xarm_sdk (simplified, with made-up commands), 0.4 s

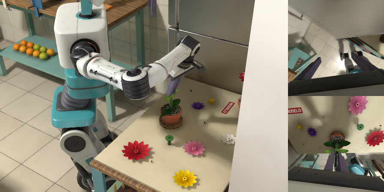R 387 -222 995, -21 27 -94, -79 -61 1, 15. L 378 287 1155, 0 0 -100, 0 -100 0, 128. Base. Camera 145 -1532 1890, 8 82 -57, 99 -12 -3
right.set_servo_cartesian([386.6, -221.9, 995.1, 179.6, 20.2, -52.8])
right.set_gripper_position(98)
left.set_servo_cartesian([378.1, 286.8, 1155.4, 179.9, 0.0, 0.0])
left.set_gripper_position(850)
base.move(0.0, 0.0, 0.0)

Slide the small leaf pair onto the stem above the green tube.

right.set_servo_cartesian([386.5, -221.9, 985.1, 179.7, 20.1, -52.8])
right.set_gripper_position(78)
left.set_servo_cartesian([378.0, 287.0, 1155.3, 179.9, 0.0, 0.0])
base.move(-0.2, 0.0, 0.0)
